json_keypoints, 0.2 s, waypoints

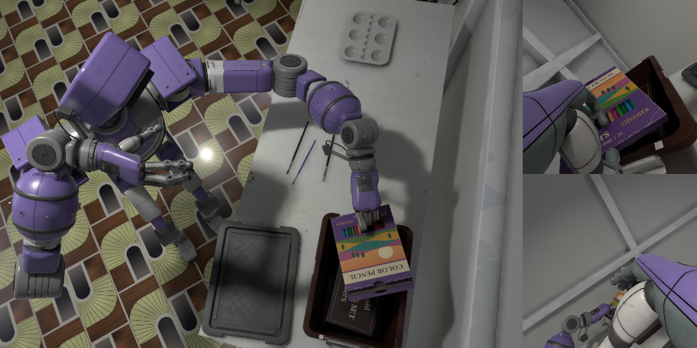R 358 68 497, 5 91 -40, 100 -1 9, 96, tips 15 -12 123, 21 106 124, 4 106 125, -13 107 122. L 639 350 166, 34 -13 -93, -75 56 -35, 20, tips 16 -21 107, 18 -67 107, 6 -44 70, -10 -41 62. Camera 834 21 1265, -38 17 -91, 60 79 -10
{"right": {"points": [352.2, -42.1, 545.2, 300.5, 68.5, 491.7, 416.0, 66.9, 502.6], "thumb": [14.9, -12.0, 123.1], "index": [21.1, 105.6, 124.2], "middle": [3.9, 106.3, 125.3], "ring": [-12.6, 106.7, 121.6]}, "left": {"points": [597.9, 365.6, 277.2, 624.0, 360.9, 158.5, 653.8, 338.7, 172.6], "thumb": [15.6, -20.8, 107.1], "index": [17.7, -67.3, 107.4], "middle": [6.0, -43.8, 69.7], "ring": [-9.9, -41.3, 61.6]}}

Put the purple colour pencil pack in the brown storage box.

{"right": {"points": [352.1, -42.0, 545.2, 300.3, 68.6, 491.6, 415.8, 67.1, 502.6]}, "left": {"points": [656.0, 330.4, 270.3, 675.8, 327.1, 150.6, 697.5, 299.9, 160.4], "thumb": [15.5, -22.0, 106.5], "index": [18.4, -62.7, 104.9], "middle": [6.0, -43.8, 69.8], "ring": [-9.9, -41.3, 61.7]}}
